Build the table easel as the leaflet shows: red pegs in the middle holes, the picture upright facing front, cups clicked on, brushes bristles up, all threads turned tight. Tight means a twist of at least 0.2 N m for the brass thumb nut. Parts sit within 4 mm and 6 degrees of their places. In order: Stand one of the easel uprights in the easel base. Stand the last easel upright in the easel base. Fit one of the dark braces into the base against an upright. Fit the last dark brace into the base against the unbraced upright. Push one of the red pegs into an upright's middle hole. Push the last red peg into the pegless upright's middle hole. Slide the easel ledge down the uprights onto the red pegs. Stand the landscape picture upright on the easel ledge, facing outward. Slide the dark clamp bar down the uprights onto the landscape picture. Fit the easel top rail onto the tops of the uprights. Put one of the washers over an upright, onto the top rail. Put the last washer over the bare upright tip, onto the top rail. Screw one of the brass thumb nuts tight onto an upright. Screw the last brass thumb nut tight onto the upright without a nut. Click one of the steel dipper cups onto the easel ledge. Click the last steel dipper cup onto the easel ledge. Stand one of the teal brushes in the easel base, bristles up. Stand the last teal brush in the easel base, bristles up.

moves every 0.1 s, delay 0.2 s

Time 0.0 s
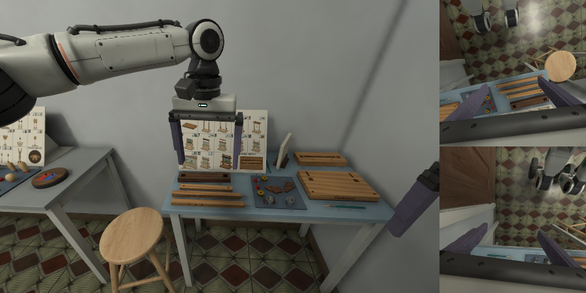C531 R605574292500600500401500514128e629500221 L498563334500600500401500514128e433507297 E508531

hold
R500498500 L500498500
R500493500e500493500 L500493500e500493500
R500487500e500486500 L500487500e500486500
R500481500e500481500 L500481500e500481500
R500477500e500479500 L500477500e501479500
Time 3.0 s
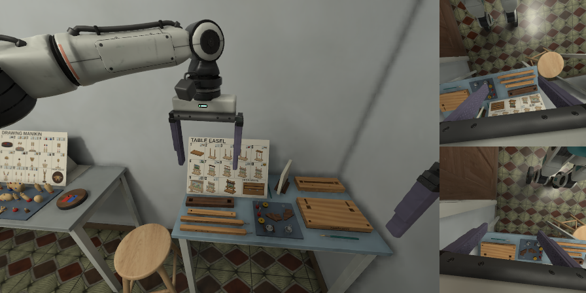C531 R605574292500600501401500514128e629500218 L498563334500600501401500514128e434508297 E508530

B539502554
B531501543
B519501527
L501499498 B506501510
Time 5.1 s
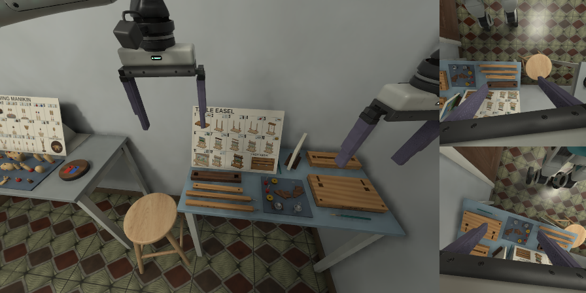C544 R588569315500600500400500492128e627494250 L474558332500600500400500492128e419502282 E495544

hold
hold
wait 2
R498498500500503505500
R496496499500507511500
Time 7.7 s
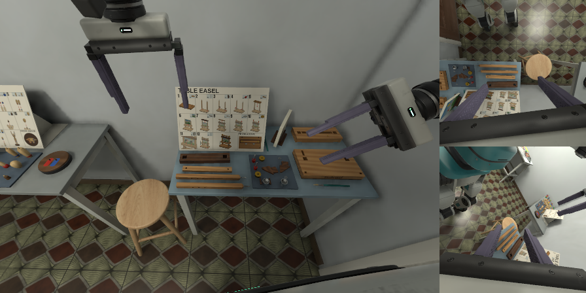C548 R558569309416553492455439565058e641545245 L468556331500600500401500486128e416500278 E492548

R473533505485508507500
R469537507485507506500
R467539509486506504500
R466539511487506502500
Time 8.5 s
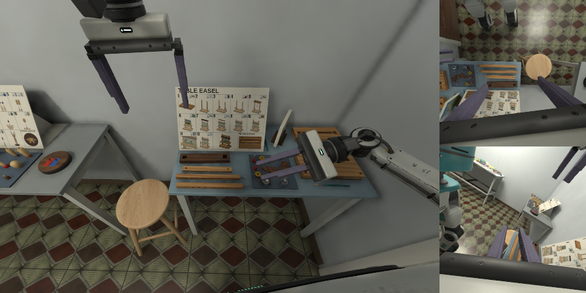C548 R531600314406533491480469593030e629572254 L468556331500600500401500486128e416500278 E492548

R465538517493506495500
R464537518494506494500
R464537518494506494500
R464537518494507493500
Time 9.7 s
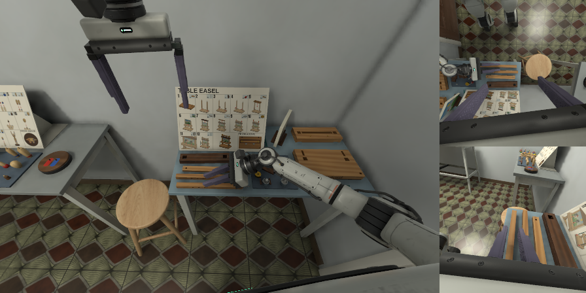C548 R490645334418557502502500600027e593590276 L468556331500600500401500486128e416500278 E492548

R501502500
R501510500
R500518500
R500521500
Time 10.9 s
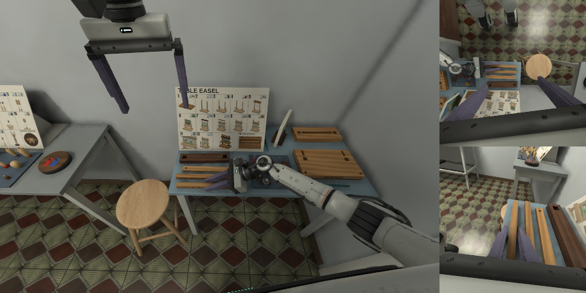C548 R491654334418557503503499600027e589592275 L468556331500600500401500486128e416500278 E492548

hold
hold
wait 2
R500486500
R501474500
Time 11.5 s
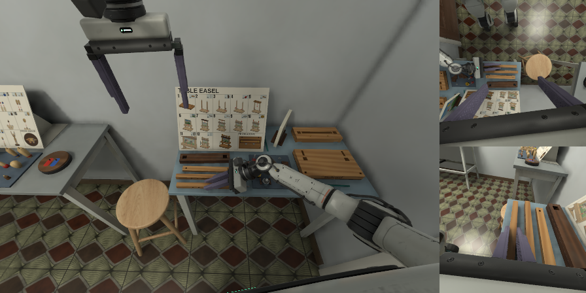C548 R491654334418558503503499600017e589592275 L468556331500600500401500486128e416500278 E492548

R505475501502498494500
R512481501504495488500
R524482505505495485500
R537482507505495484500
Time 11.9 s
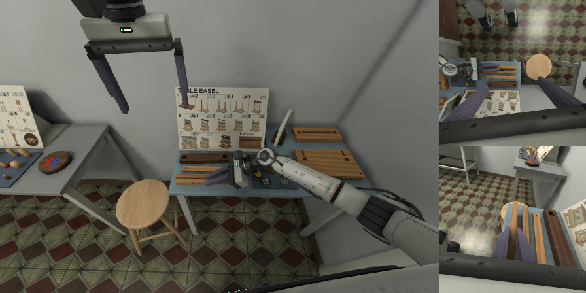C548 R492645334422563503501497600017e594589277 L468556331500600500401500486128e416500278 E492548

R546483508505495483500
R550484510505496484500
R552486511504497485500
R553486511502498486500
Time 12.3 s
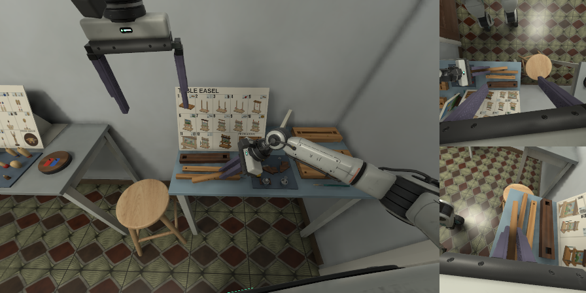C548 R510637337440580504492489599017e603578283 L468556331500600500401500486128e416500278 E492548

R554487511502498487500
R555488511502498487500
R555488511502499487500
R555488511502499488500
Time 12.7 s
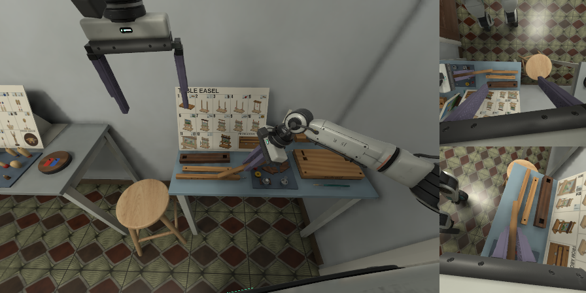C548 R534631342458591506487487598017e612568283 L468556331500600500401500486128e416500278 E492548

R555488511502500488500
R555488511501500488500
R555489511501500488500
R556490512501501488500
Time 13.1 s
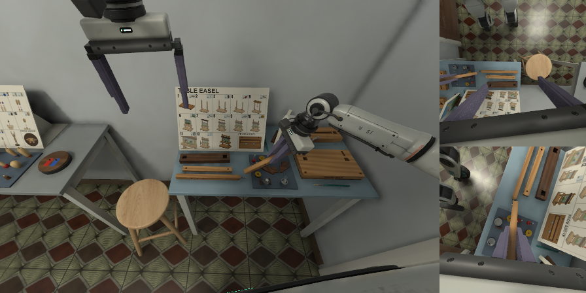C548 R558626347476597509484487598017e619560281 L468556331500600500401500486128e416500278 E492548

R556490511501501488500
R556489511501501488500
R556489511501502488500
R555490511500502488500
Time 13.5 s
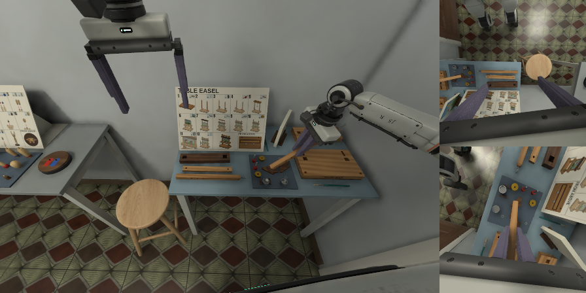C548 R584621352493599510482489598017e623554279 L468556331500600500401500486128e416500278 E492548

R555490511500502488500
R556490511500503487500
R557490511500504487500
R556491511500504486500
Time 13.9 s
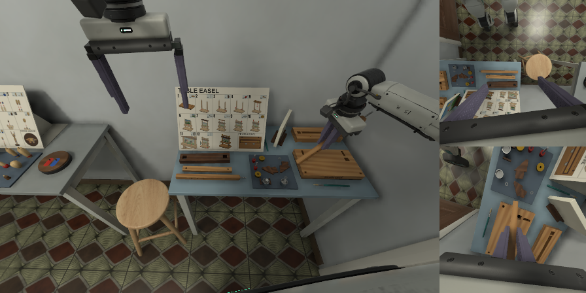C548 R609617356511599510484492598017e624550278 L468556331500600500401500486128e416500278 E492548

R555493511500504485500
R554494510500506484500
R550496509500507483500
R545500508499507483500
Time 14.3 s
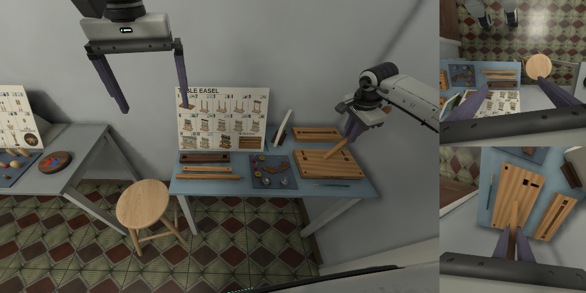C548 R634613361532594507489496599017e623548281 L468556331500600500401500486128e416500278 E492548

R531504506499508485500
R516506502499507487500
R506503501500504492500
R501501501500501497500
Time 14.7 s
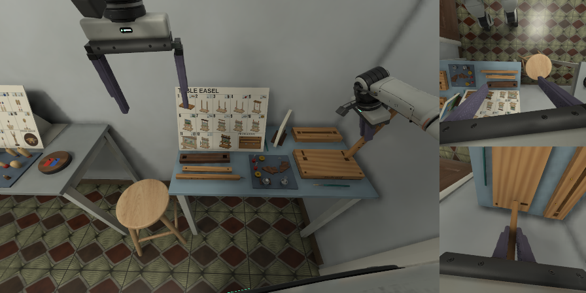C548 R650613363551586501499500600017e616548288 L468556331500600500401500486128e416500278 E492548

hold
hold
R498507500
R498513500
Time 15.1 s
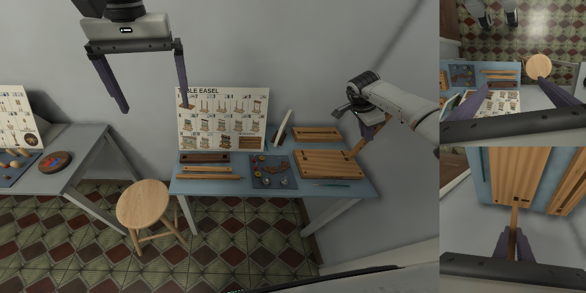C548 R652614363558582499503500600017e613549290 L468556331500600500401500486128e416500278 E492548

R499513501
R500509501
R499507500
R500506500
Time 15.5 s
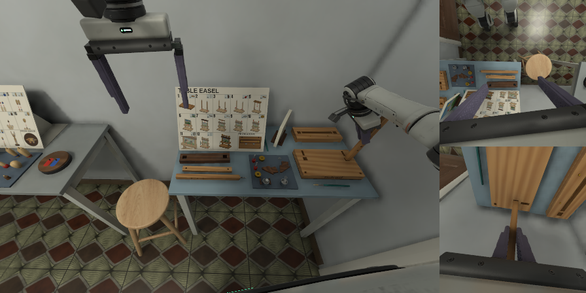C548 R651619364558582498503500600017e612551290 L468556331500600500401500486128e416500278 E492548

R500504500
hold
hold
hold
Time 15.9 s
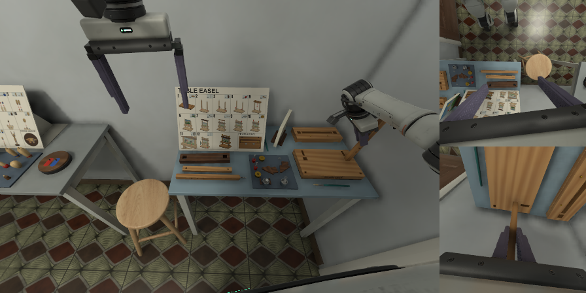C548 R651621364558582499503500600017e611552291 L468556331500600500401500486128e416500278 E492548

R500505500
R500510500
R500511500
R500510500501500500513
R499506500
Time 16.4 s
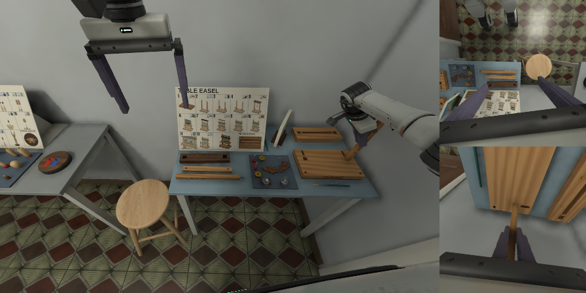C548 R651623364558582498503500600017e610553291 L468556331500600500401500486128e416500278 E492548

R499503500500500500500
hold
hold
hold
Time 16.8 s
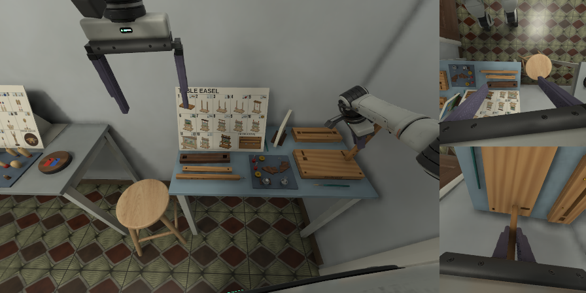C548 R651625364558582499503499600017e610554291 L468556331500600500401500486128e416500278 E492548

hold
hold
hold
hold
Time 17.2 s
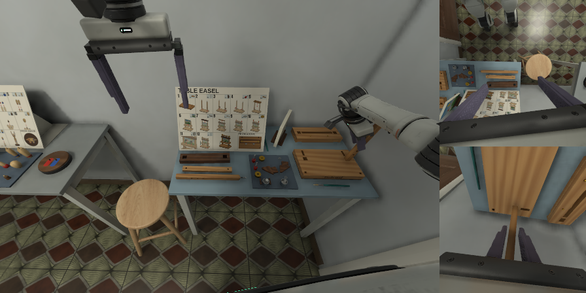C548 R651626364558582499503500600030e610554291 L468556331500600500401500486128e416500278 E492548

R493489500
R485479500
R482476500500500502500
R481479500500500505500
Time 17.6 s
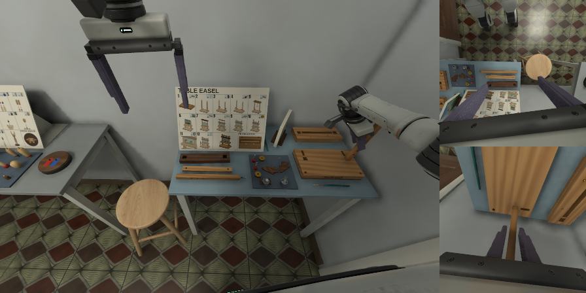C548 R650624363558582499503500600030e610553291 L468556331500600500401500486128e416500278 E492548

R472485499500500511500
R462491497500500516500
R453497495500500516500
R446501494500500515500
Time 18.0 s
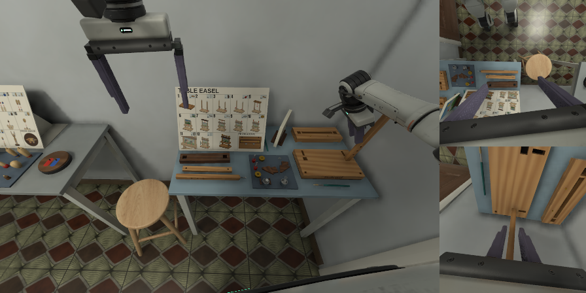C548 R640615364550586500502499600030e614549289 L468556331500600500401500486128e416500278 E492548

R444504493499500514500
R445506493499500513500
R445507493500501512500
R445507494500501511500
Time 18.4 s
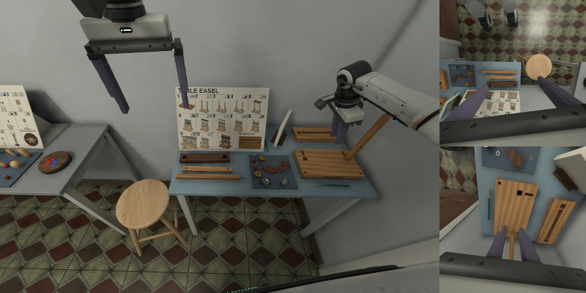C548 R617615361529596500502499600030e615550288 L468556331500600500401500486128e416500278 E492548

R445508494500500511500
R446508494500500510500
R447509493500500509500
R446509493500500510497
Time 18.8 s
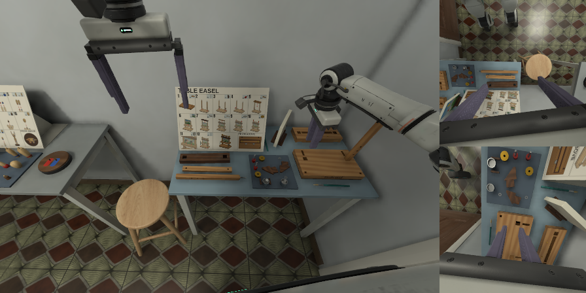C548 R595617359515599500503499600030e613553289 L468556331500600500401500486128e416500278 E492548

R446509493500500510497
R446508494500500510500
R446509493500500510500
R447509494500500509500
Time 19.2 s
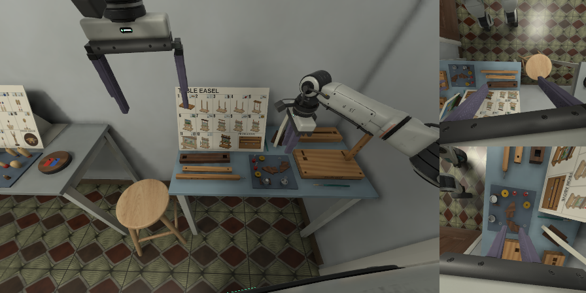C548 R568622356499600501503499600030e608557291 L468556331500600500401500486128e416500278 E492548

R447509494500499510500
R447510493501499510500
R447510494501500510500e481517501
R447510494500500510500
